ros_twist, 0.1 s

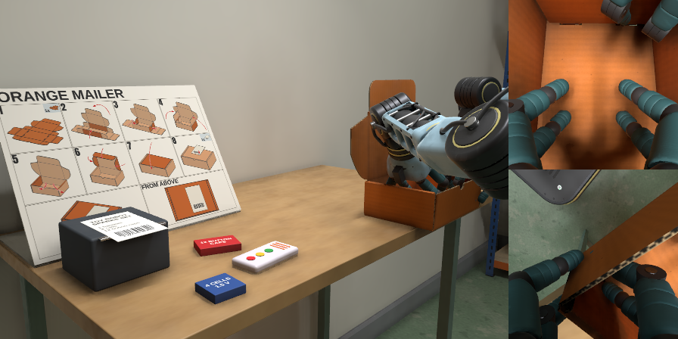R 337 -98 804, 0 0 -100, 72 69 0, 3, tips 19 -16 127, 19 3 128, -19 16 128, -19 -8 130. L 412 -3 808, -8 -57 -82, -99 15 0, 47, tips 19 32 131, 19 -31 130, -19 -32 131, -19 33 131. Base. Camera 120 947 1057, 60 -78 -19, -79 -61 -1

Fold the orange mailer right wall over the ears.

right_twist: {linear: {x: -0.003, y: 0.004, z: -0.034}, angular: {x: 0.00, y: 0.00, z: 0.00}}
right_gripper: {position: 0.000}
right_thumb: {thumb_x: 0.000, thumb_y: 0.000, thumb_z: 0.000}
right_index: {index_x: 0.000, index_y: 0.000, index_z: 0.000}
right_middle: {middle_x: 0.000, middle_y: 0.000, middle_z: 0.000}
right_ring: {ring_x: 0.000, ring_y: 0.000, ring_z: 0.000}
left_twist: {linear: {x: 0.000, y: 0.000, z: 0.000}, angular: {x: 0.00, y: 0.00, z: 0.00}}
left_gripper: {position: 0.047}
left_thumb: {thumb_x: 0.000, thumb_y: 0.000, thumb_z: 0.000}
left_index: {index_x: 0.000, index_y: 0.000, index_z: 0.000}
left_middle: {middle_x: 0.000, middle_y: -0.011, middle_z: -0.003}
left_ring: {ring_x: 0.000, ring_y: 0.000, ring_z: 0.000}
cmd_vel: {linear: {x: 0.000, y: 0.000}, angular: {z: 0.00}}
